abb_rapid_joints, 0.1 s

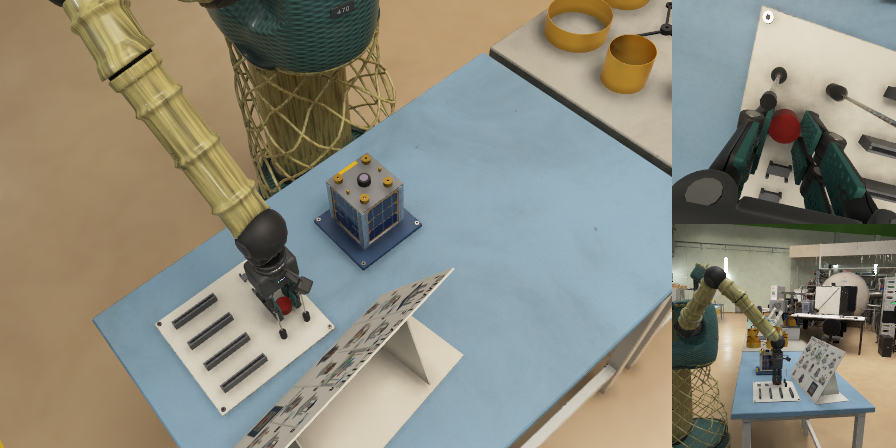R joints 140 34 5 105 -47 -41 9, 701 -431 912, 0 0 -100, 17 -99 0, 30. Torso joints 635. Base. Camera 1339 -561 2056, -53 22 -82, 49 87 -8
MoveAbsJ [139.9,34.4,4.5,105.3,-47.0,-41.2,9.1], vmax, fine, tool0;
g_MoveTo 29.6;
Set_torso [634.7];
Set_base [0.0,0.0,0.0];

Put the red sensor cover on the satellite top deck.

MoveAbsJ [141.5,34.3,4.4,105.5,-46.4,-42.4,8.7], vmax, fine, tool0;
g_MoveTo 0.0;
